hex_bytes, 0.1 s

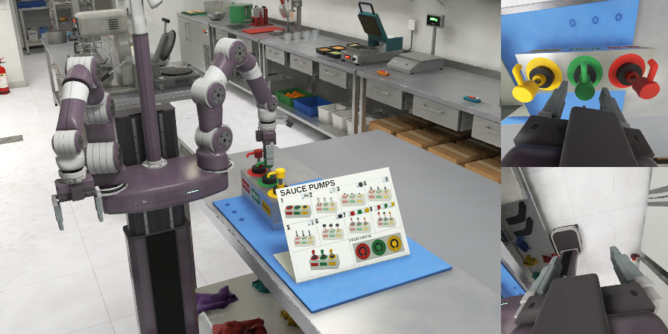R -492 692 1381, 0 100 0, -92 0 -40, 94. L 36 792 2047, 0 100 0, -13 -1 99, 62. Base. Camera 1023, -2 37 93, 100 4 0

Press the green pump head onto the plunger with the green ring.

80080080080080080000082B7E274B8008008004AC800800800
